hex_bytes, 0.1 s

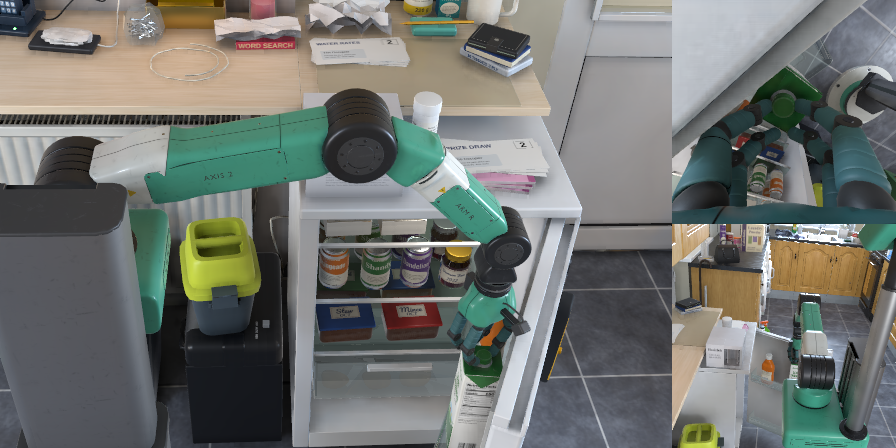R 296 1097 974, 0 100 0, -83 0 -55, 22, tips 19 -19 147, 18 19 147, -18 12 145, -18 -12 145. Camera 1838, 3 65 76, 100 -5 0

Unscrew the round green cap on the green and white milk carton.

8008008007FE7FF7E3F468008367E38007C17D58007C37D980083D7D9
